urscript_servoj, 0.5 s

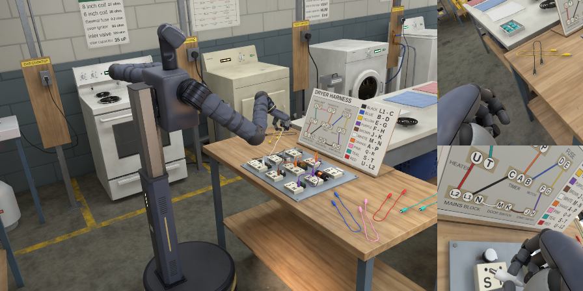R joints 44 17 -48 93 4 -108 73, 585 -149 129, -3 -6 -100, 79 -61 2, 0, tips 18 35 106, 19 55 107, 6 45 63, -10 42 56, -22 42 51. L joints 80 121 -84 123 120 -51 -12, 320 432 271, -6 -33 -94, -99 17 0, 13, tips 17 -27 106, 18 -67 108, 6 -44 74, -10 -40 66, -21 -39 60. Torso joints 817. Base. Camera -594 -1679 865, 42 82 -38, 87 -49 -8
servoj([0.7662, 0.2924, -0.8380, 1.6309, 0.0692, -1.8884, 1.2801]) # right
rq_move(254) # right
set_thumb([0.018, 0.035, 0.106]) # right
set_index([0.019, 0.055, 0.107]) # right
set_middle([0.006, 0.045, 0.063]) # right
set_ring([-0.010, 0.042, 0.056]) # right
set_little([-0.022, 0.042, 0.051]) # right
servoj([1.3893, 2.1081, -1.4693, 2.1392, 2.0859, -0.8913, -0.2062]) # left
rq_move(219) # left
set_thumb([0.017, -0.027, 0.106]) # left
set_index([0.018, -0.067, 0.108]) # left
set_middle([0.006, -0.044, 0.074]) # left
set_ring([-0.010, -0.040, 0.066]) # left
set_little([-0.021, -0.039, 0.060]) # left
set_torso([0.817])
set_base([0.000, 0.000, 0.0000])

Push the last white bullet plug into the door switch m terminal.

servoj([1.0667, 0.6138, -1.3284, 1.9027, 0.4575, -2.0138, 1.3177]) # right
rq_move(255) # right
set_thumb([0.021, 0.056, 0.093]) # right
set_index([0.023, 0.036, 0.094]) # right
set_little([-0.021, 0.041, 0.052]) # right
servoj([1.3900, 2.1109, -1.4657, 2.1406, 2.0869, -0.8946, -0.2055]) # left
set_ring([-0.010, -0.040, 0.065]) # left
set_little([-0.021, -0.039, 0.059]) # left
set_torso([0.816])
set_base([0.000, 0.000, -0.0001])
